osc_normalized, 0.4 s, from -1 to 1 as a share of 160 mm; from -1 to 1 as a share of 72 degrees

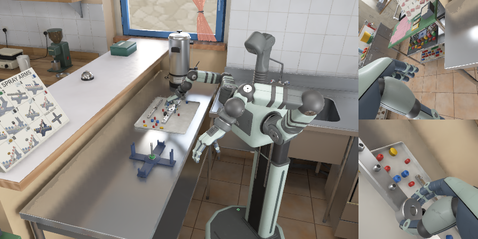R 256 -584 92, 0 1 -100, 78 -62 -1, 34, tips 12 15 105, 20 62 105, 5 62 105, -9 34 49. L 494 266 355, 0 0 -100, -100 0 0, 81, tips 13 10 103, 18 -89 104, 3 -89 105, -11 -90 102. Base. Camera 975 1039 1005, -38 -79 -49, -90 43 0

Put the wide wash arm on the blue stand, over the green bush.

[0.548, 0.156, 0.152, -0.007, -0.003, -0.007, 0.52, 0.000, 0.000, 0.000, 0.000, 0.000, 0.000, 0.000, 0.000, 0.000, 0.000, 0.005, -0.009, 0.000, 0.000, 0.000, 0.000, 0.000, 0.000, -1.00, 0.000, 0.000, 0.000, 0.000, 0.000, 0.000, 0.000, 0.000, 0.000, 0.000, 0.000, 0.000, 0.000, 0.000, 0.000]
